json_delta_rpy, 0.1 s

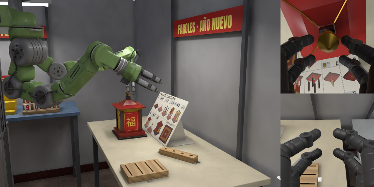R 547 -447 435, 87 0 -50, 0 -100 0, 18, tips 18 -17 147, 18 17 146, -18 17 146, -18 -17 147. L 672 267 295, -1 0 -100, 28 96 0, 41, tips 18 29 147, 18 -28 147, -18 -28 147, -18 29 146. Base. Camera 136 -1402 576, 34 93 -17, 94 -34 -2

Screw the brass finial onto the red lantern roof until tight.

{"left": {"position": {"x": 0.2, "y": 3.3, "z": 0.3}, "rotation": {"roll": 0.0, "pitch": -0.3, "yaw": 11.4}}}
